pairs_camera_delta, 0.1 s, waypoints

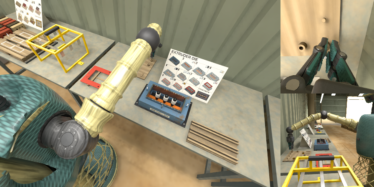R 103 -365 1217, -5 57 82, 72 -55 42, 9. Base. Camera 863, 5 -57 -82

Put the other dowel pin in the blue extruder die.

position x=+1 y=-13 z=-20 rotation rx=+0.1 ry=+0.1 rz=+0.0 grip=-9 | base forward=+0 left=+0 turn_left=+0.0
